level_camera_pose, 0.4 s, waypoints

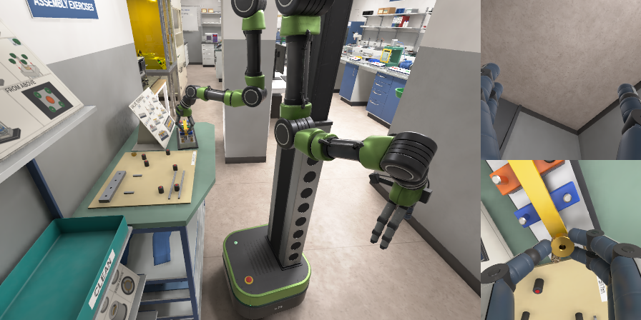R -310 549 1277, 0 100 0, 100 0 -9, 17, tips 0 -18 145, 12 16 145, -12 16 145. L 400 440 428, 6 100 -4, 81 -2 59, 126, tips 0 75 145, 12 -74 147, -12 -74 147. Base. Camera 649, 1 51 86, 100 -2 0
R422637569500600500600500491017t500500500i500500500m500500500 L600610357506600496581498559126t500500500i500500500m500500500 B500500500

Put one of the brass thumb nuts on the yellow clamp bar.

R422638569500600500569500572021t500498500i500502500m500503500
